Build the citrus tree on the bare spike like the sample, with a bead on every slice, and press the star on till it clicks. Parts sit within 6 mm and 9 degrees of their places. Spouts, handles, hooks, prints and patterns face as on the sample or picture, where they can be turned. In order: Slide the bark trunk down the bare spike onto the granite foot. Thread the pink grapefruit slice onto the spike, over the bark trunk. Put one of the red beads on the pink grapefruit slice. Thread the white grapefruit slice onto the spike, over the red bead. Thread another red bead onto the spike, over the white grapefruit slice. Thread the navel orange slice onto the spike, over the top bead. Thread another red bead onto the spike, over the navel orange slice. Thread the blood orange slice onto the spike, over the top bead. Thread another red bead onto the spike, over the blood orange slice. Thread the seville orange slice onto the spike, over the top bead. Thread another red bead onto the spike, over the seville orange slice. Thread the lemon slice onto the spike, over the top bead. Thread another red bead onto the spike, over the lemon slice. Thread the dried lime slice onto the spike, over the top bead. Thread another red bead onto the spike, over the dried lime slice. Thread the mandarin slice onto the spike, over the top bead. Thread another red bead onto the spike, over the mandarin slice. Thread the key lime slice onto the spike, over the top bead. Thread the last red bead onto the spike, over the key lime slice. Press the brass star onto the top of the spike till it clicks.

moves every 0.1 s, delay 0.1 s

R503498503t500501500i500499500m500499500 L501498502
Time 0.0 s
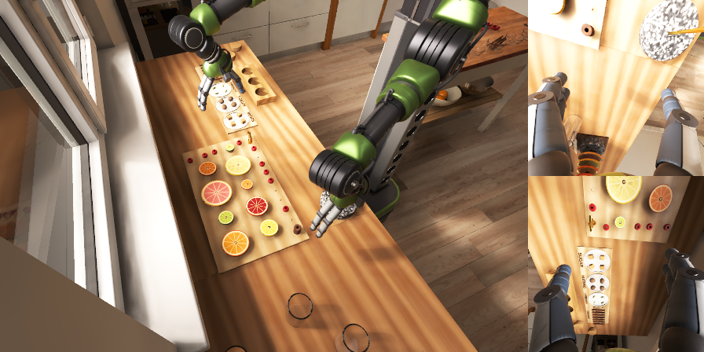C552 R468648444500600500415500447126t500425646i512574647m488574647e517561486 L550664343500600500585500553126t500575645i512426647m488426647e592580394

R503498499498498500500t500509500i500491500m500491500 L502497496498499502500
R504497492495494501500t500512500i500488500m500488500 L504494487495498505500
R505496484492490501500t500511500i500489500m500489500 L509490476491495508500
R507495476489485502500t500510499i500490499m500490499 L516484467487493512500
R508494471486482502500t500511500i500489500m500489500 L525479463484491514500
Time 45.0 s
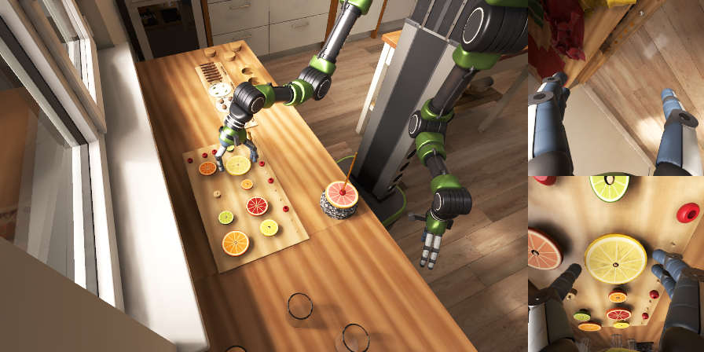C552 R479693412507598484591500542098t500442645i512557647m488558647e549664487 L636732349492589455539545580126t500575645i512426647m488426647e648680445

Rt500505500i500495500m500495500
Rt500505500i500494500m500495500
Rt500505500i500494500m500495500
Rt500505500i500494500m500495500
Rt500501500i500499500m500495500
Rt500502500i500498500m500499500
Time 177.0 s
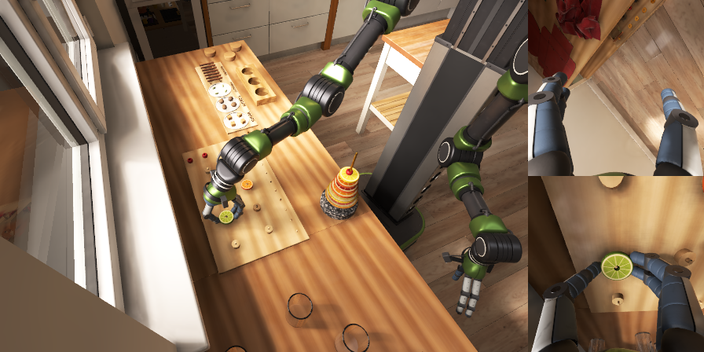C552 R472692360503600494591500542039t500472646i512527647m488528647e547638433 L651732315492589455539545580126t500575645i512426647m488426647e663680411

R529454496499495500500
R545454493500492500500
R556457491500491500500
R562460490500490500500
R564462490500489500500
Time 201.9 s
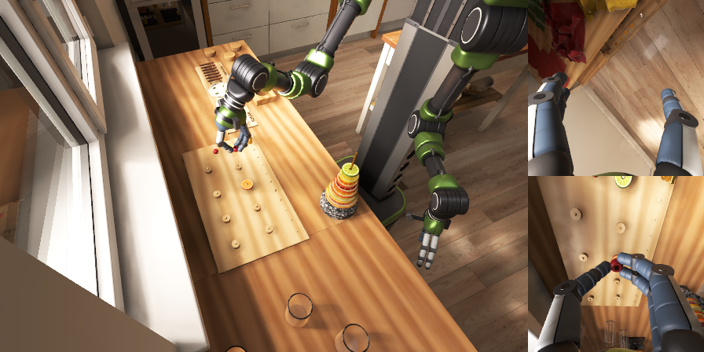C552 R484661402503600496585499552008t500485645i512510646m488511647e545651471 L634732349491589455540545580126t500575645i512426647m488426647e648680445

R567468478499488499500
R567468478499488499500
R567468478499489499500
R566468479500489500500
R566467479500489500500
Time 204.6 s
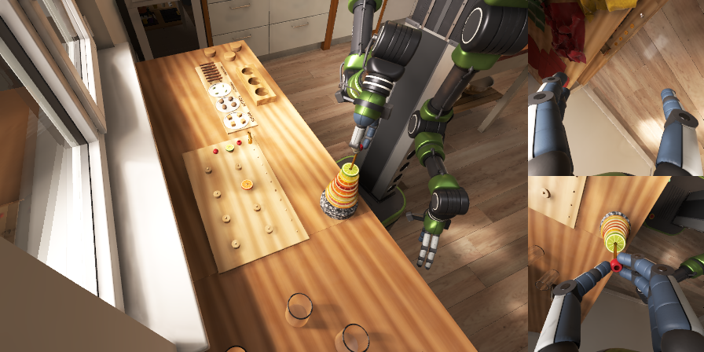C552 R561634376505600496558500582008t500485645i512510646m488511647e577642450 L634732349491589455540545580126t500575645i512426647m488426647e648680445

R500524501
R500531501
R500537502
R500537502
R500532502
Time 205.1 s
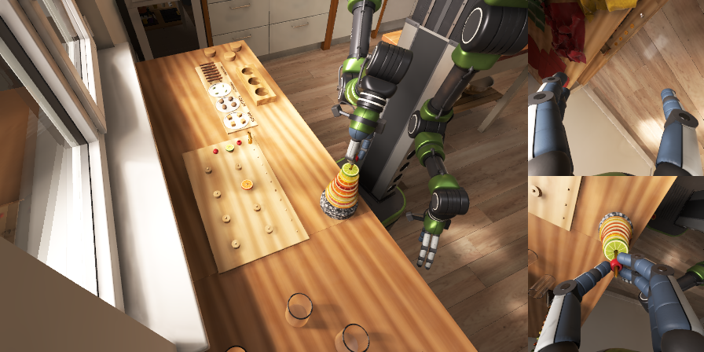C552 R561646376505600496558500582008t500485645i512510646m488511647e577649455 L634732349491589455540545580126t500575645i512426647m488426647e648680445

R501521501
hold
hold
hold
R500500502
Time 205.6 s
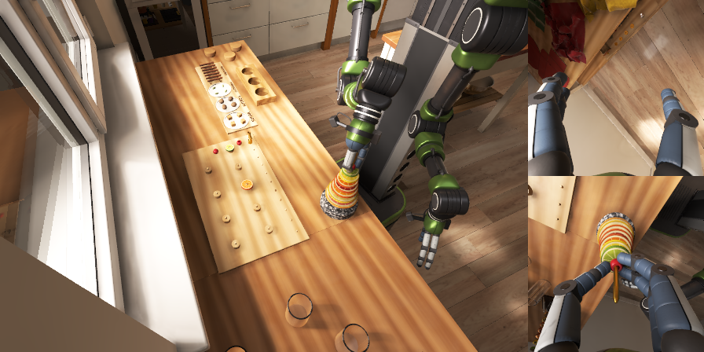C552 R561652376505600496558500582008t500485645i512510646m488511647e578652458 L634732349491589455540545580126t500575645i512426647m488426647e648680445

hold
R500499502t500504499i500497499m500495498
R500498502t500501500i500499500m500498500
R500495502t500499500i500501500m500501500
R495490506t500498500i500502500m500502500
R487485512t500497500i500504500m500504500
R471490519500501500500t500496500i500505500m500504500
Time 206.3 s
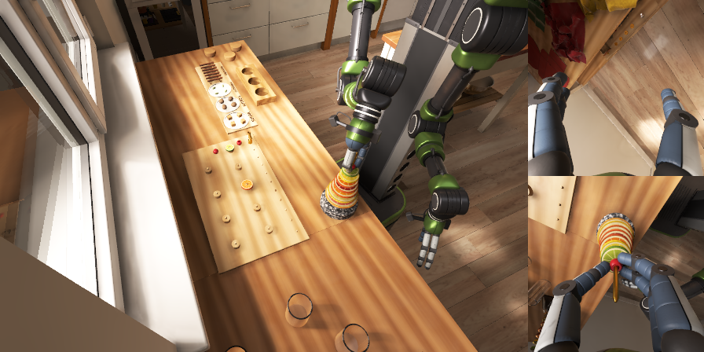C552 R561651376505600496558500582011t500483645i512511647m488512647e577651457 L634732349491589455540545580126t500575645i512426647m488426647e648680445

R457500524500503500500t500488500i500514500m500515499
R445514523500506500500t500480500i500521500m500522499
R441524519500508500500t500482500i500521500m500521499
R439531515500510500500t500489500i500515500
R439535512500511500500m500506500
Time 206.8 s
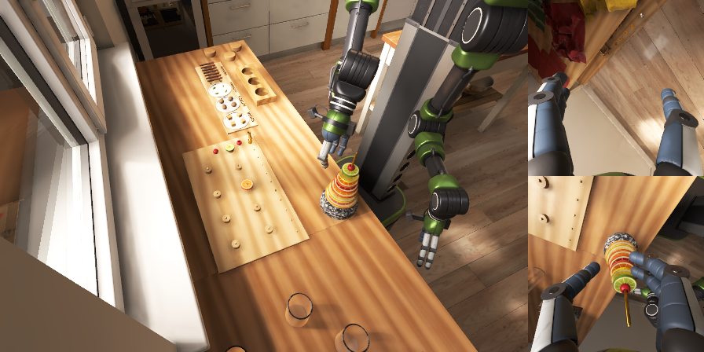C552 R545652383505600495562500579048t500466646i512530647m488532647e570654461 L634732349491589455540545580126t500575645i512426647m488426647e648680445

R439536511500512500500
R439537511500512500500
R438536510500512500500
R438536510500512500500
R439536510500512501500
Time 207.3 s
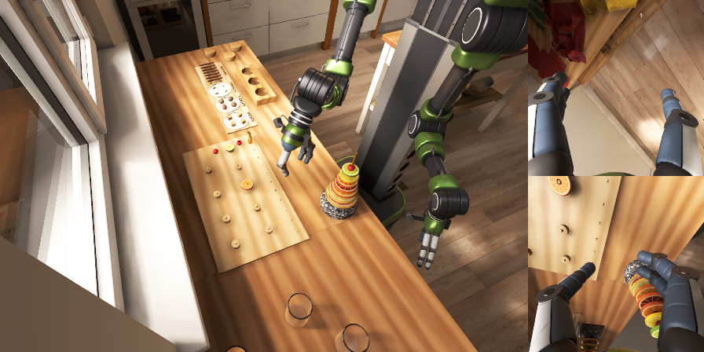C552 R522666387505600495573499569059t500462646i512537647m488538647e561657468 L634732349491589455540545580126t500575645i512426647m488426647e648680445

R440536511500512501500
R443533510499511501500
R447530509499510501500
R455526508499509501500
R463522507500508500500
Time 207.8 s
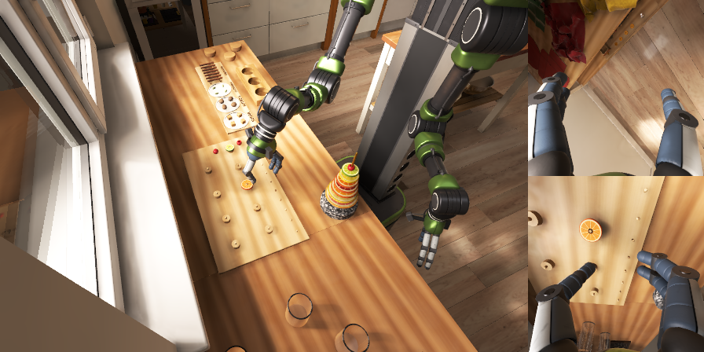C552 R499679390504600495582499557059t500462646i512537647m488538647e553656471 L634732349491589455540545580126t500575645i512426647m488426647e648680445

R472517506500506500500
R480512504
R488507503
R494503502499501501500
hold
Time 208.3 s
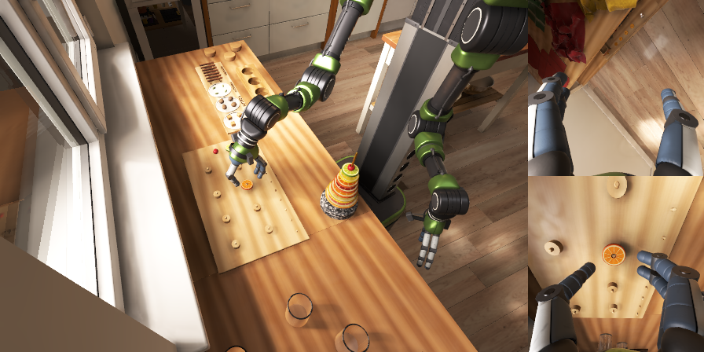C552 R487686391504600494586499550059t500462646i512537647m488538647e549654471 L634732349491589455540545580126t500575645i512426647m488426647e648680445

hold
hold
R500499501500500500500
hold
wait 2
R501509502t500505500i500495500m500495500
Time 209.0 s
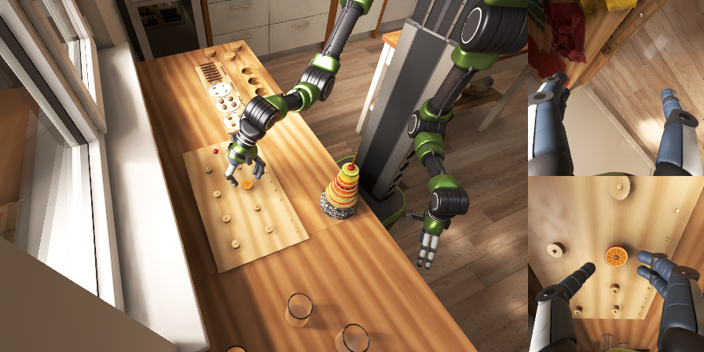C552 R487686391504600494587500550059t500462646i512537647m488538647e549654471 L634732349491589455540545580126t500575645i512426647m488426647e648680445

R501518502
R501522502t500505500i500495500m500495500
R501519501t500505500i500495500m500495500
R500512501t500505500i500495500m500495500
Rt500505500i500495500m500495500
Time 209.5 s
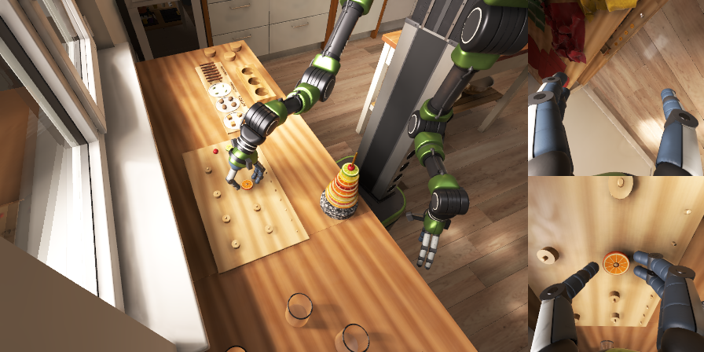C552 R487693391504600494587500550045t500469646i512531647m488531647e549655473 L634732349491589455540545580126t500575645i512426647m488426647e648680445

Rt500506500i500495500m500495500
Rt500506500i500495500m500495500
Rt500506500i500495500m500495500
Rt500503500i500495500m500495500
Rt500502499i500498499m500499499
Rt500505498i500497499m500497499
